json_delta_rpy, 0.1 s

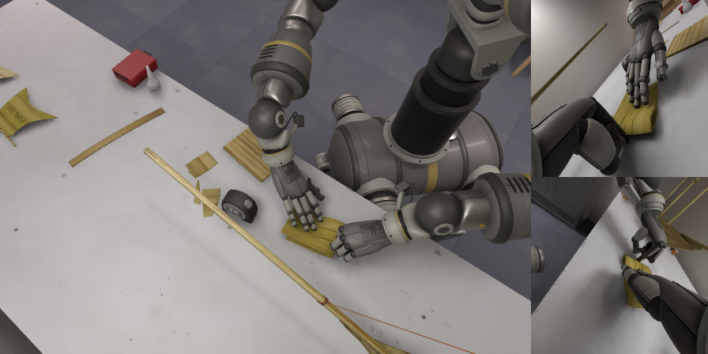R 459 226 745, 2 0 -100, -43 90 -1, 25, tips 47 87 62, 22 120 81, 1 128 87, -15 122 82, -33 103 71. L 389 353 760, 29 0 -96, -96 -2 -29, 0, tips 18 -37 67, 15 -37 104, 5 -36 62, -8 -33 55, -18 -32 50. Camera 578 566 1466, -8 -48 -87, -99 14 1

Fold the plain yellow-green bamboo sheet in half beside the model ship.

{"right": {"grip": 0.35, "middle": {"middle_x": 0.5, "middle_y": 0.3, "middle_z": -1.4}}, "left": {"index": {"index_x": 0.0, "index_y": -1.0, "index_z": 0.0}}}
